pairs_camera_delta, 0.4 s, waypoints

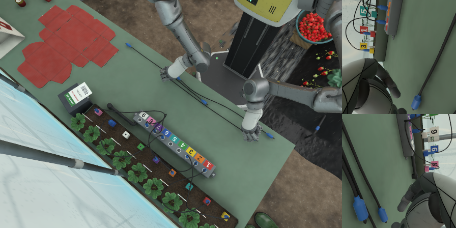R -29 -212 1087, -53 -17 83, -62 75 -24, 11, tips 17 32 122, 18 70 124, 7 47 80, -11 44 71. L 384 101 964, 56 65 51, 63 -74 24, 10, tips 17 -32 122, 18 -70 124, 7 -47 80, -11 -43 71. Base. Camera 1817, -3 -32 -95

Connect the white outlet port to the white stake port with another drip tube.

R: position x=+1 y=+12 z=+33 rotation rx=+0.9 ry=+0.0 rz=+0.3 grip=-1 thumb thumb_x=+0 thumb_y=+0 thumb_z=+0 index index_x=+0 index_y=+0 index_z=-1 middle middle_x=+0 middle_y=+0 middle_z=+0 ring ring_x=+0 ring_y=+0 ring_z=-1 | L: position x=+1 y=+12 z=+34 rotation rx=+0.0 ry=+0.5 rz=+0.1 grip=-1 thumb thumb_x=+0 thumb_y=+0 thumb_z=+0 index index_x=+0 index_y=+1 index_z=+0 middle middle_x=+0 middle_y=+0 middle_z=+0 ring ring_x=+0 ring_y=+0 ring_z=+0 | base forward=+0 left=+0 turn_left=+0.0
